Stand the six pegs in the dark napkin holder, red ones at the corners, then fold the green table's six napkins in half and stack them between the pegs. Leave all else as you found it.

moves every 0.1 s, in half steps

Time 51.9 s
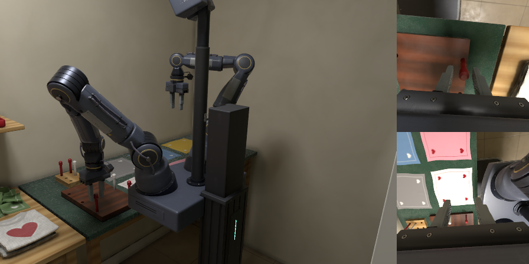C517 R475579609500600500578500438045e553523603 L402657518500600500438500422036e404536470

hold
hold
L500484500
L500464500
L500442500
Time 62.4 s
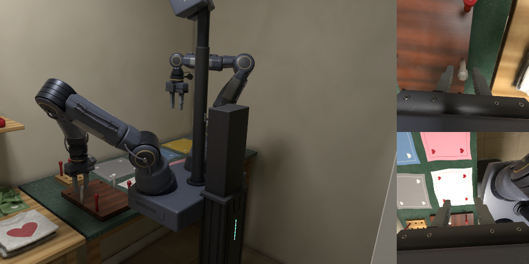C517 R475579609500600500578500438045e553523603 L380656535500600500438500422036e391547477

L500484500
L500464500
L500442500
L499430502
L487434518501500498500
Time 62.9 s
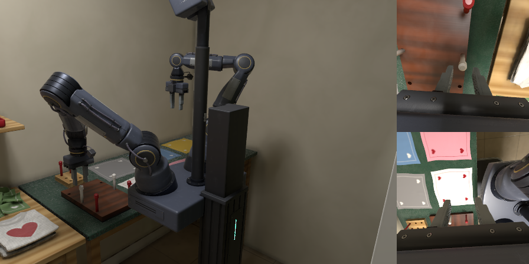C517 R475579609500600500578500438045e553523603 L380646535500600500438500422036e397540476

L474448535e498500508
L457472558e465526526
L445488574e448540543
L439498580e444546557
L439500580e449546560
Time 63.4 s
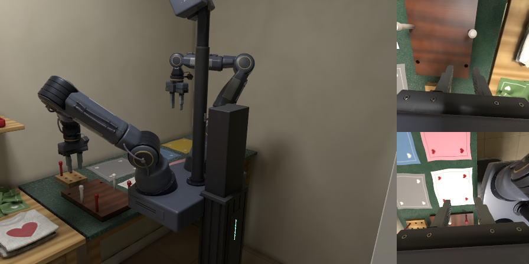C517 R475579609500600500578500438045e553523603 L368639550501600500438501422036e389546483

L440500578e456546564
L439498580e461546567
L439498580e468546572
L439498580e473546575
L442498579e477548580
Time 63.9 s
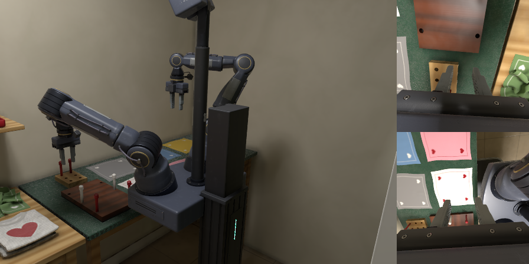C517 R475579609500600500578500438045e554524603 L352639571501600500438501422036e380558501

L438498582
L439500580
L439500580
L444500576
L446502568
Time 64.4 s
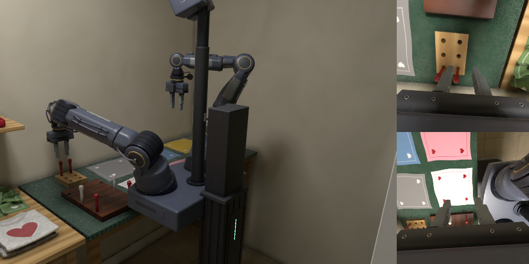C517 R475579609500600500578500438045e554523603 L337640591501600500438501422036e378571525

L455520557
L468542541
L481560523
L492564509
L498556499
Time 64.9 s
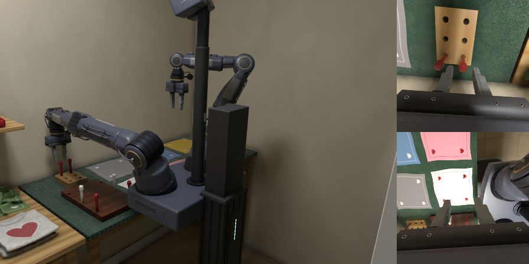C517 R475579609500600500578500438045e554523603 L329650601501600500438501422036e382586543

L500540496
L501522498
hold
hold
L501498498
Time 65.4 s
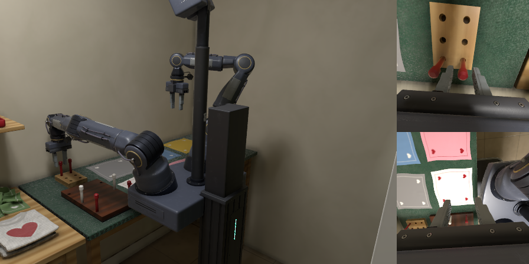C517 R475579609500600500578500438045e554523603 L329656601501600500438500422036e382589543

L501498498500500500464
hold
hold
hold
hold
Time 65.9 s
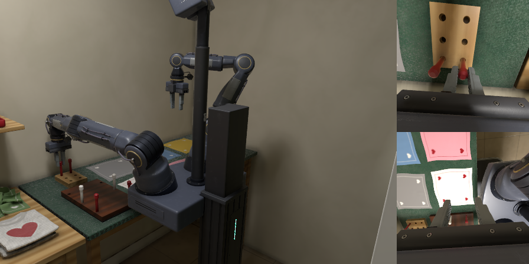C517 R475579609500600500578500438045e554523603 L329656601501600500438500422017e382589543

hold
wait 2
L502484497
L502468497
L502450497501498503500
L505440496
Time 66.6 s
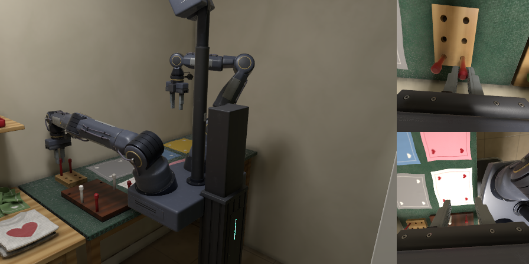C517 R475579609500600500578500438045e554523603 L329653600501600500438500422017e382586542

L510438483e489460465
L521452470
L530470448
L540486435
L546496425
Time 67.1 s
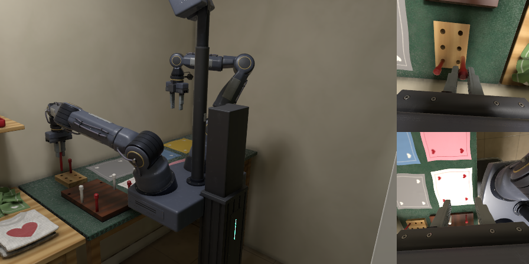C517 R475579609500600500578500438045e554523603 L335641591499600500438499421017e377573526

L549498424
L550500423
L548498422e505462416
L547498423
L546500425
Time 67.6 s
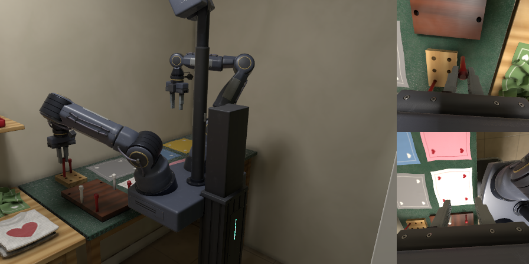C517 R475579609500600500578500438045e554523603 L347641572499600500438500421017e378561503

L548500426
L545500427
L543506430e522472441
L537514440e516484451
L527528460
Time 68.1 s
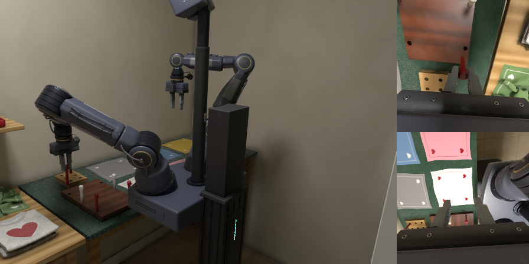C517 R475579609500600500578500438045e553523603 L358643555499600500438500421017e384553488

L515534479
L507534493
L502526497
L501514498
hold
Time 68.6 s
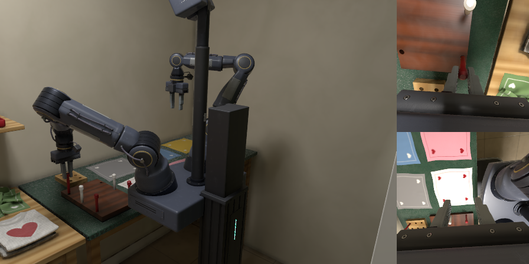C517 R475579609500600500578500438045e553523603 L359650552500600500438500421017e383555487

hold
hold
L502500501
L499504502
L499506502
L500508500
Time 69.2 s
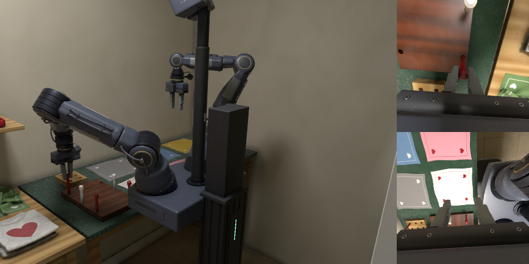C517 R475579609500600500578500438045e553523603 L359651552500600500438500421017e382555487

L503508499
L503508499
L503508499
L501510498
L501510498
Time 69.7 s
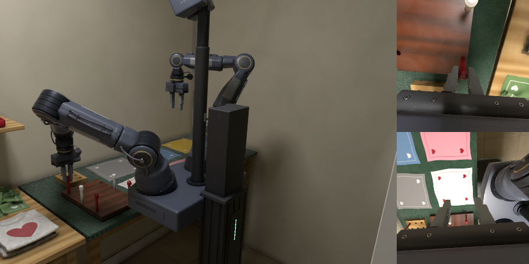C517 R475579609500600500578500438045e553523603 L359654552500600500438500421017e381556488

L502508501
L502508501
L502508501
L501510498
L501508498
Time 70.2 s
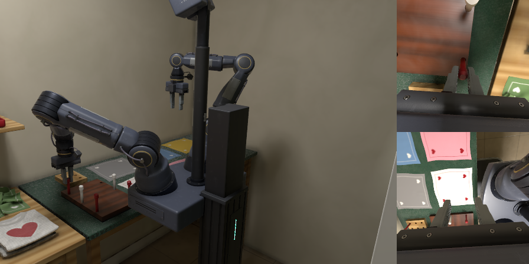C517 R475579609500600500578500438045e553523603 L359656553500600500438500421017e381558489

L503498499
hold
hold
L501498498
hold
hold
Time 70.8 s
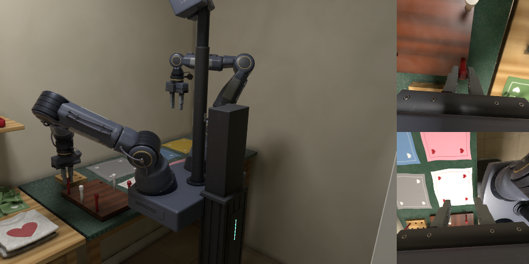C517 R475579609500600500578500438045e553523603 L359656552500600500438500421017e381558489

L503498499500500500519
hold
hold
hold
hold
hold
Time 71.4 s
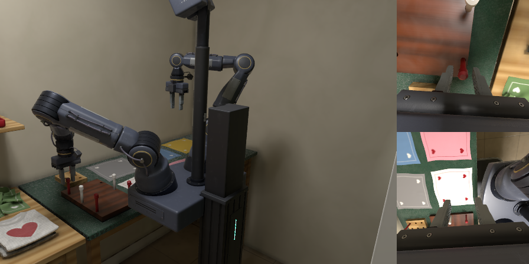C517 R475579609500600500578500438045e553523603 L359656553500600500438500421036e381558489

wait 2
L501484498
L501464498
L500442500500502500500
L500430504
L494434522
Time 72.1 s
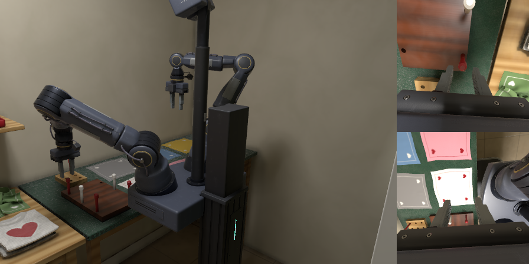C517 R475579609500600500578500438045e553523603 L359646553500600500438500422036e384552487

L484448544
L476470570e479524550
L471490585
L467498595
L466498594
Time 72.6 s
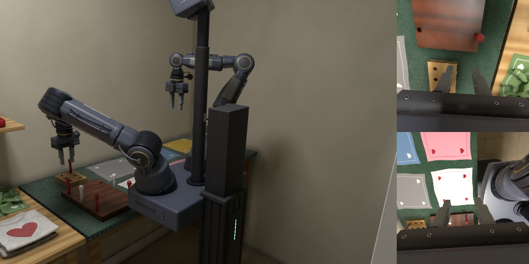C517 R475579609500600500578500438045e553523603 L353639568500600500438500422036e380557501

L467498595
L467500595
L466500597
L465498596e506560605
L468500591
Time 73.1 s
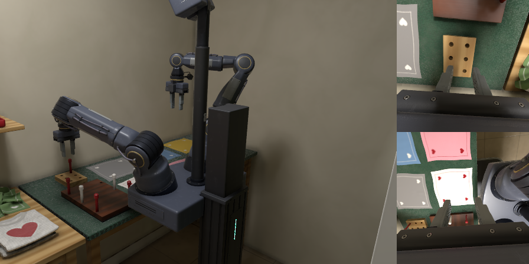C517 R475579609500600500578500438045e554523603 L343639595500600500437500422036e379569526

L470504580
L476522565
L484546549
L490562527
L495562509
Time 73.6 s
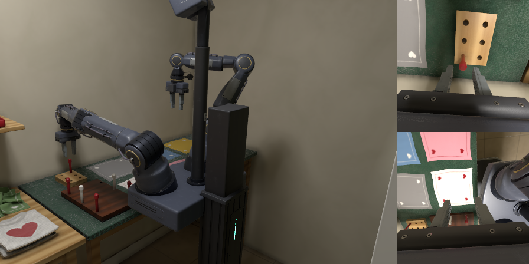C517 R475579609500600500578500438045e554523603 L338647610500600500438500422036e386585549

L498552499
L500542496
L501520498
L501508498
hold
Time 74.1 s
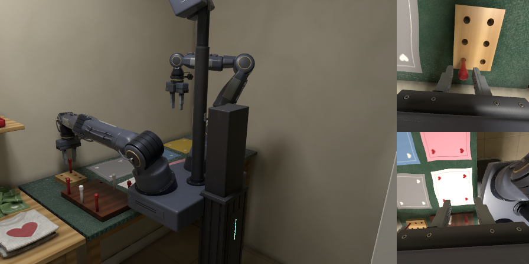C517 R475579609500600500578500438045e554523603 L337656610500600500438500422036e385589549

hold
L502498497500500500464
hold
hold
hold
hold
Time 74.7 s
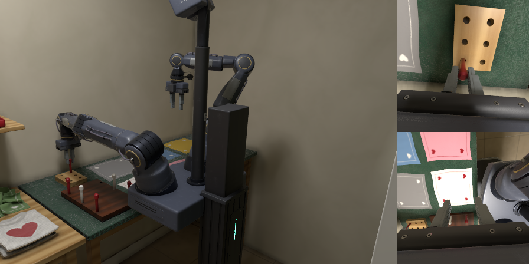C517 R475579609500600500578500438045e554523603 L337656610500600500438500422017e385589549

hold
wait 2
L501484498
L501468498
L503450499
L505440496
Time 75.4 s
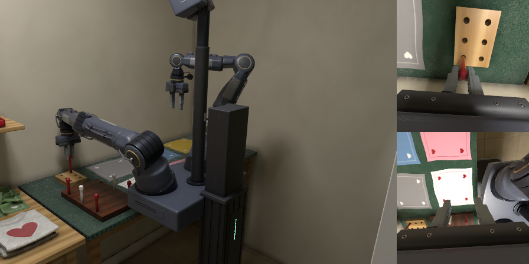C517 R475579609500600500578500438045e554523603 L337649611500600500438500422017e386587549

L515440491
L528448482
L546468472e474448432
L563484463501500498500e474446420
L575496459e481448425
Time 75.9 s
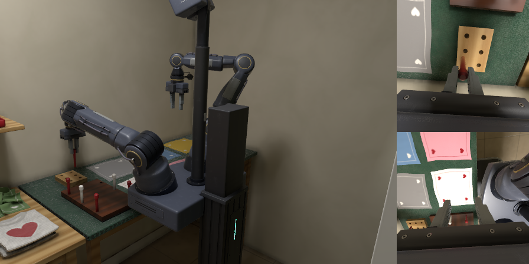C517 R475579609500600500578500438045e554523603 L345641606499600500438500422017e381573536

L577498458e490452433
L578498457
L576498457
L576498457
L576500457
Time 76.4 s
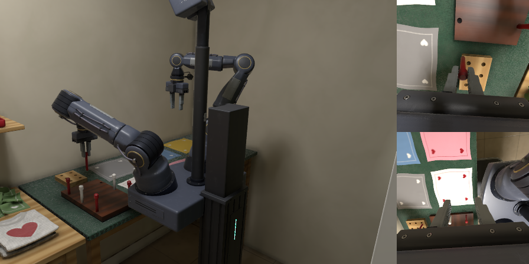C517 R475579609500600500578500438045e554523603 L367641594500600500438500422017e381561521

L577498458e507468462
L574500461e507474466
L568506462e507478474
L558516467e506484483
L539528479e499500494
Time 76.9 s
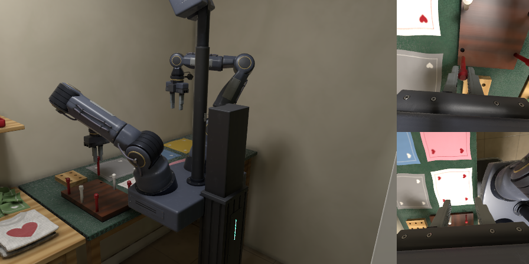C517 R475579609500600500578500438045e553523603 L383643586500600500438500422017e383554513

L521536489
L509534494
L504526498
L503514499
hold
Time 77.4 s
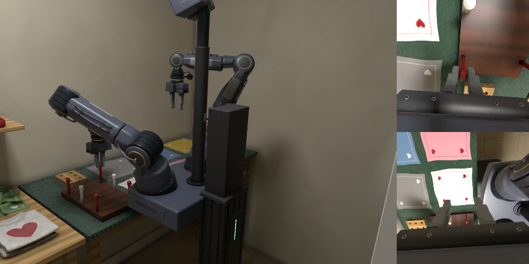C517 R475579609500600500578500438045e553523603 L385650585500600500438500422017e381556515

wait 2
L501500498
L498502499
L498506499
L501508498
L503510499
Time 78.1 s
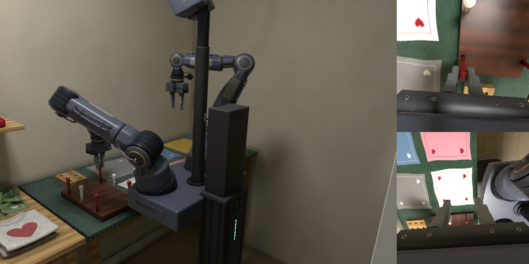C517 R475579609500600500578500438045e553523603 L385651585500600500438500422017e381557515

L503510499
L501510498
L501512498
L501510498
L501510498
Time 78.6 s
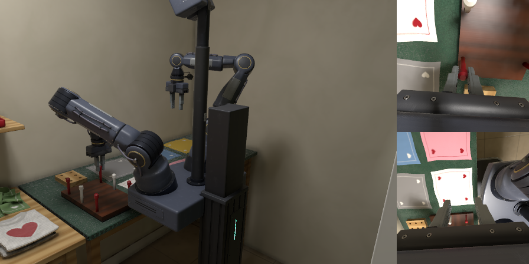C517 R475579609500600500578500438045e553523603 L385654585500600500438500422017e381558516

L501510498
L501510498
L501510498
L501510498
L501508498
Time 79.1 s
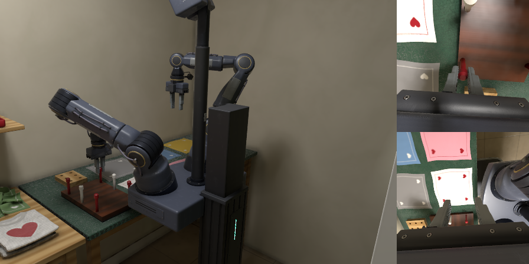C517 R475579609500600500578500438045e553523603 L385657585500600500438500422017e380559517

L501498498
hold
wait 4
L501498498500500500519
hold
hold
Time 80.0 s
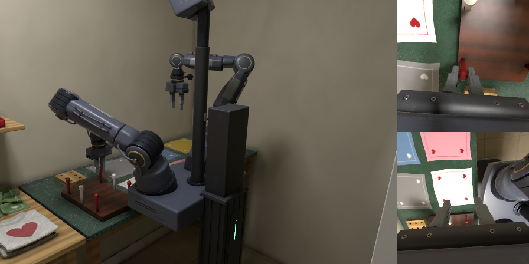C517 R475579609500600500578500438045e554523603 L385656585500600500438500422017e380559516

hold
hold
hold
hold
hold
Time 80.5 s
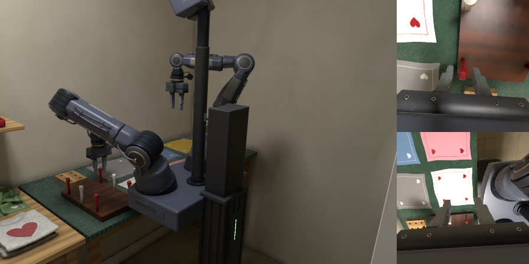C517 R475579609500600500578500438045e554523603 L385656585500600500438500422036e380559516

hold
hold
R497516501 L503480499500500500509
R492538505 L503460499
R489562510 L503434499
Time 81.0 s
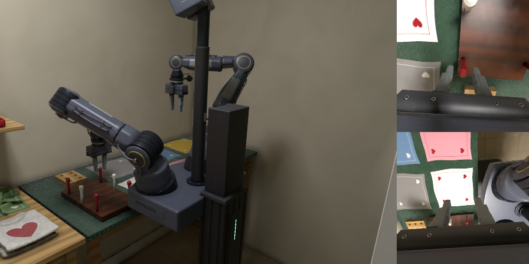C517 R474583609500600500578500438045e553523603 L385653585500600500438500422036e381557516

R485574512 L504424498499504502500
R484578511 L514428499499512502500
R485570509 L524450499500522500500e509482489
R487560506 L535472500500530500500e503494495
R488548504 L540492499500536500500
